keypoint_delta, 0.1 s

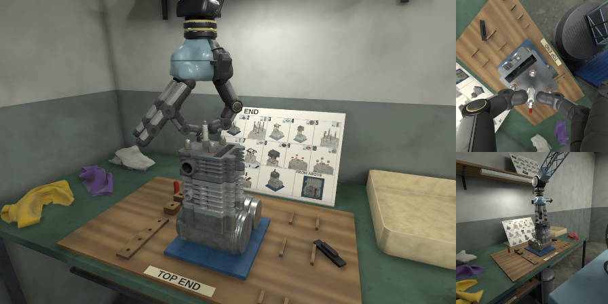R -49 145 505, 0 100 1, -90 0 -43, 14, tips 0 -20 158, 30 125 157, 0 18 160, -30 123 158. Base. Camera 442, 0 35 94, 100 1 0

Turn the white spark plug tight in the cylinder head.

R499500501497499498505499502t500502500i500499501m500498500r500502499 B500500500
